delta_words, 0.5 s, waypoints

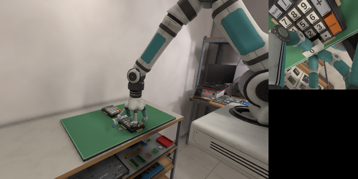R 16 363 635, 0 100 0, 63 0 -78, 16, tips 0 -16 133, 102 -33 138, 9 13 133, -9 13 133, -102 -33 138. Base. Camera 415, 1 27 96, 100 -4 0

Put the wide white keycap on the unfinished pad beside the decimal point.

R down 14 near 1 tipaway 0 open 2t500499500i500500500m501501500r499501500l500500500
